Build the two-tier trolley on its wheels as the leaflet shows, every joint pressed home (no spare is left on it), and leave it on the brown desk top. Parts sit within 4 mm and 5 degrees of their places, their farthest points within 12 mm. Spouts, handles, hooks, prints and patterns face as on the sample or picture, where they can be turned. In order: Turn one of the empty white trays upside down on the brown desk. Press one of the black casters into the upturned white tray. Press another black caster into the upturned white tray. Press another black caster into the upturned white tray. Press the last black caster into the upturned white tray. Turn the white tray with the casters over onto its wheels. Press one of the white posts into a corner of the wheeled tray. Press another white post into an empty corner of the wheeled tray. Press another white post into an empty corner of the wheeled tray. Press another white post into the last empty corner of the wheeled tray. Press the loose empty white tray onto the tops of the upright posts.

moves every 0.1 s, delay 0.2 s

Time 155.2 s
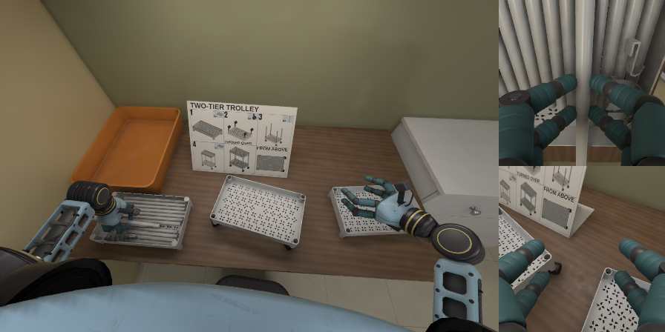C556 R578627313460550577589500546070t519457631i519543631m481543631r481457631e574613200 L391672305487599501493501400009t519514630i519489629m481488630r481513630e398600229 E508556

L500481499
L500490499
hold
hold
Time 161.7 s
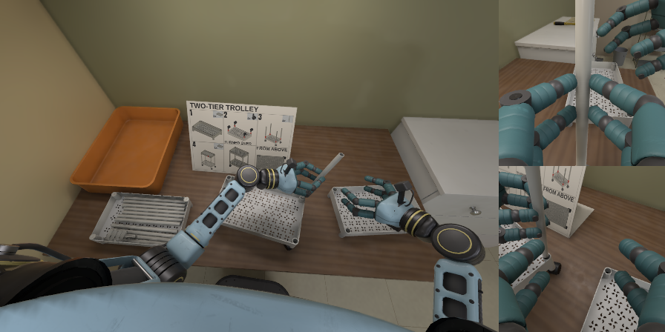C556 R578628312460550577589500546070t519457631i519543631m481543631r481457631e573613200 L553632325598518511512499401008t519513629i519489630m481488630r481513630e453618258 E508556

L494502498501500494500
L492502498501500492500
L490502498501500491500
L490502499501500490500
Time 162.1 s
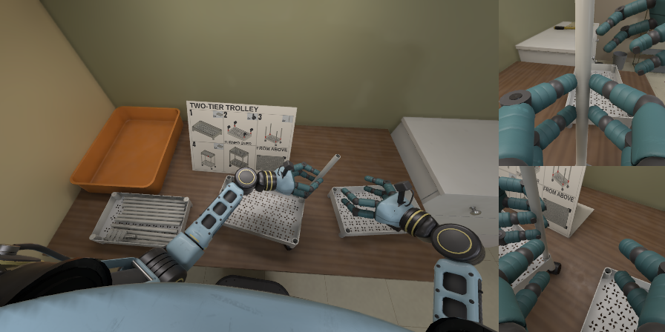C556 R578628312460550577589500546070t519457631i519543631m481543631r481457631e573613200 L552633325598513511512500401008t519513629i519489630m481488630r481513630e453618257 E508556

L490503499501500491500
L492504499501500493500
L494504499501500495500
L496504499
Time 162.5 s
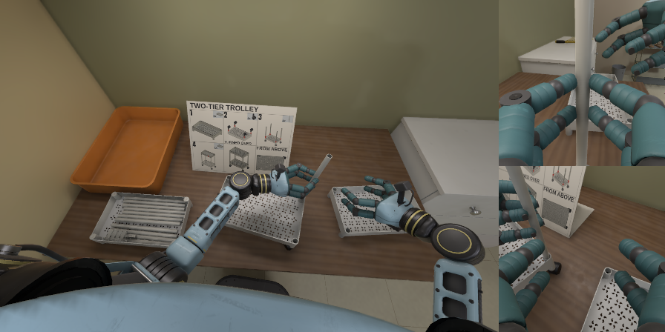C556 R578628313460550577589500546070t519457631i519543631m481543631r481457631e573613200 L549633325599502512512499401008t519513629i519489630m481488630r481513630e454618255 E508556

hold
hold
hold
L499503500t500484492i500526485m500527484r500472483
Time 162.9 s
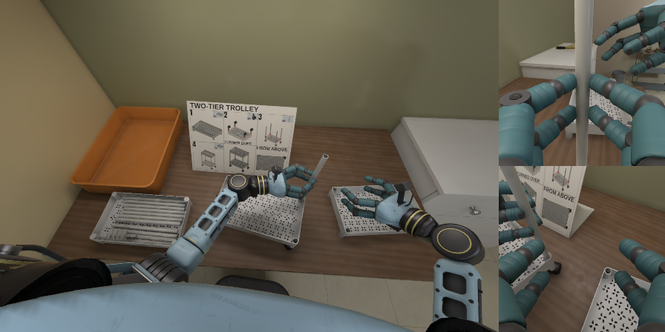C556 R578628313460550577589500546070t519457631i519543631m481543631r481457631e573613200 L548634325599498512512500401007t519513629i519489630m481489630r481513630e455618255 E508556

Lt500482491i500529482m500530482r500469480
L499504500
L499505500m500530481r500469480
L499506500i500529482
L499507500
L499508500
hold
Lt500482491i500529481r500470481
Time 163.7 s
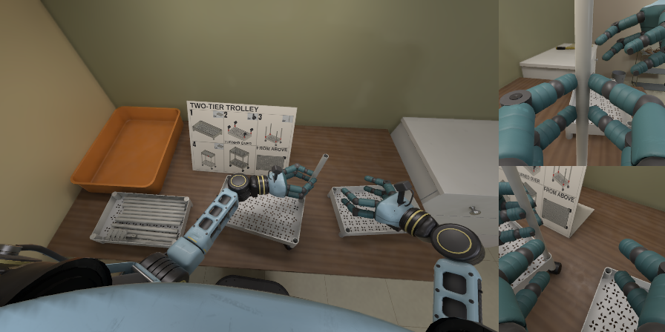C556 R578628313460550577589499546070t519457631i519543631m481543631r481457631e573613200 L548634325599498512512500401007t519512629i519489630m481489630r481513630e455618255 E508556

L498507500499500501500
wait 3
L499503499
L499499499
L499498499
hold
hold
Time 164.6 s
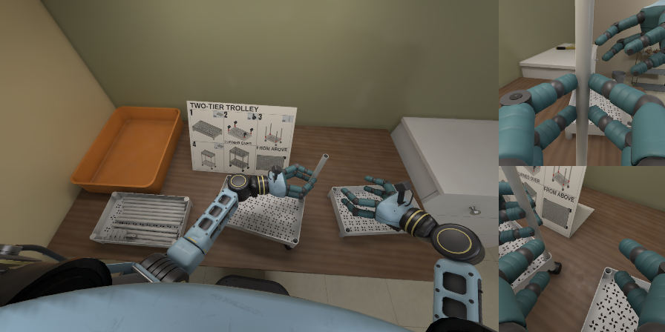C556 R578628313460550577589500546070t519457631i519543631m481543631r481457631e573613200 L548633325599498512512499401007t519512629i519489629m481489630r481513630e455618255 E508556

hold
L501498498501500502500
L503497498502500504500
L506498498502500506500
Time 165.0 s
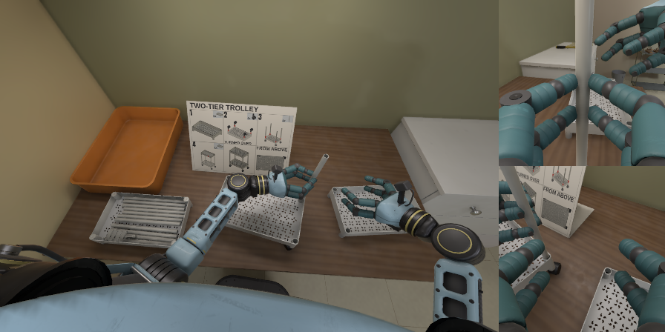C556 R578628313460550577589500546070t519457631i519543631m481543631r481457631e573613200 L548633325599499512512499401007t519512629i519489629m481489630r481513630e454618254 E508556

L507499498502500507500
L506500498
L503500499
L499501499500500499500
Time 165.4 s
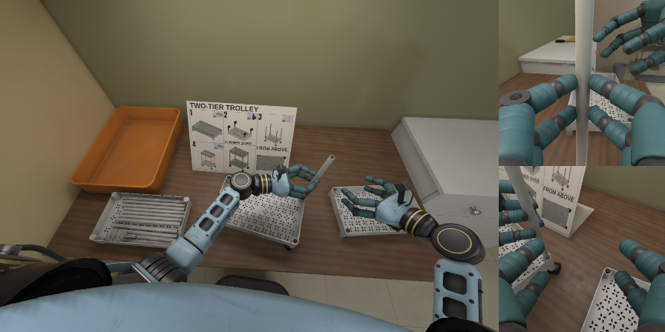C556 R578628313460550577589500546070t519457631i519543631m481543631r481457631e573613200 L550633324599506512512502401007t519512629i519489629m481489630r481513630e454618254 E508556

L496501500499500497500
L493502500499500494500
L491502500499500493500
L492503500499500493500
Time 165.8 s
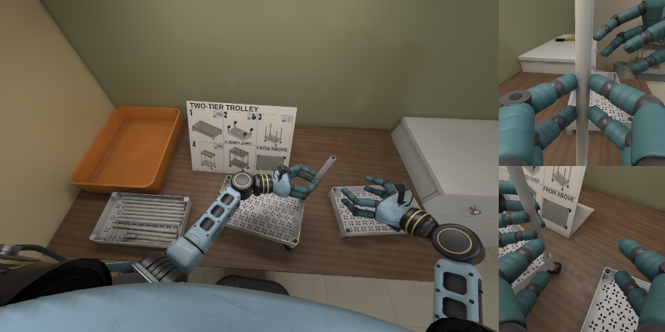C556 R578628312460550577589500546070t519457631i519543631m481543631r481457631e573613200 L550633324599505512512502401007t519512629i519489629m481489630r481513630e454618255 E508556

L494503500499500495500
hold
L497502499500500499500
hold
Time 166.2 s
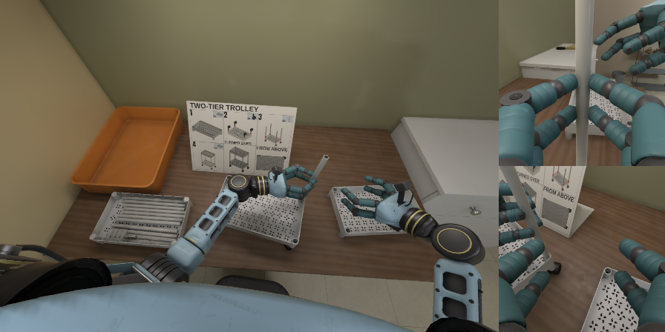C556 R578628313460550577589500546070t519457631i519543631m481543631r481457631e573613200 L548634325599498512512500401007t519512629i519489629m481489630r481513630e455618254 E508556

hold
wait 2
L499503500
L499505500
L499508500
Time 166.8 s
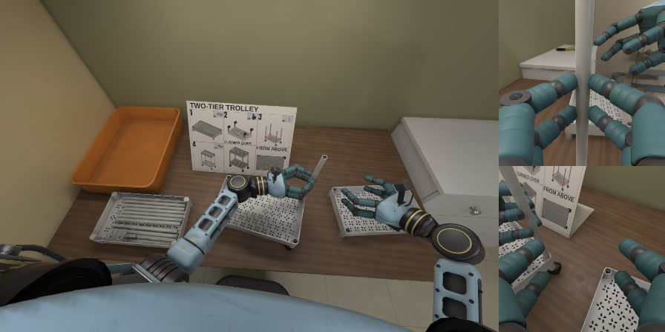C556 R578628313460550577589500546070t519457631i519543631m481543631r481457631e573613200 L548634325599497512512500401007t519512629i519489629m481489630r481513630e455618254 E508556

L499511499
L499514499
L499515500
L499514500
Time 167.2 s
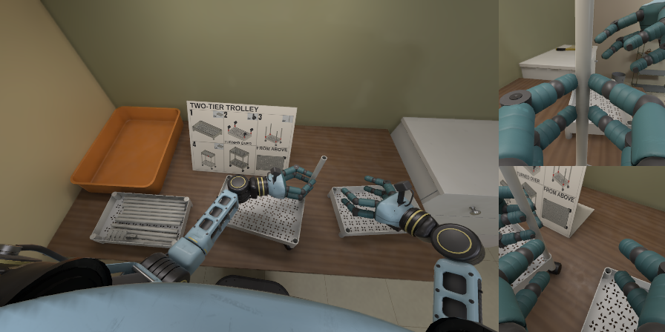C556 R578628313460550577589500546070t519457631i519543631m481543631r481457631e573613200 L548636325599497512512500401007t519512629i519489629m481489630r481513630e456618255 E508556

L499512500
L499510499
hold
hold
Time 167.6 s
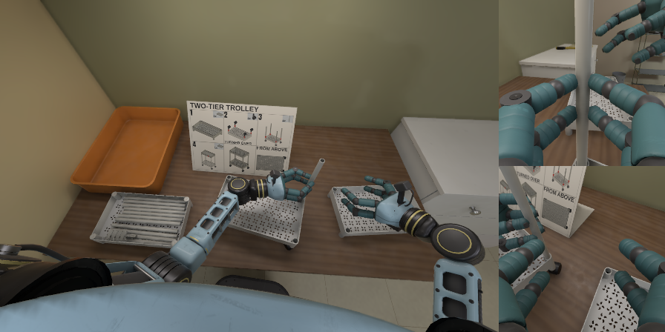C556 R578628313460550577589500546070t519457631i519543631m481543631r481457631e573613200 L548639325599496512512500401007t519512629i519489629m481489630r481513630e457618256 E508556

hold
L500502499
L500499499t500486493i500523487m500524487r500476487
L500498500t500495498i500508496m500509496r500491496
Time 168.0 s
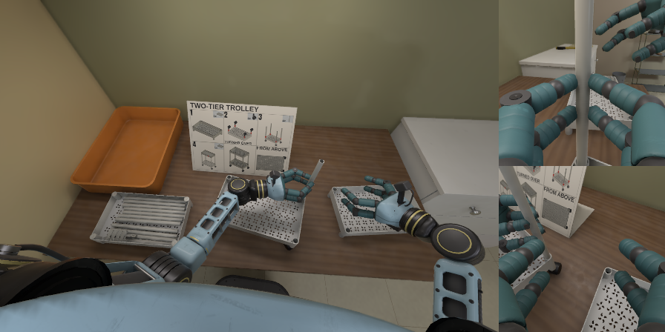C556 R578628313460550577589500546070t519457631i519543631m481543631r481457631e573613200 L548639325599496512512500401007t519512629i519489629m481489630r481513630e457618256 E508556

Lt500501500i500499500m500499500r500501500
Lt500503500i500497500m500497500r500503500
Lt500505500i500496500m500496500r500505500
hold
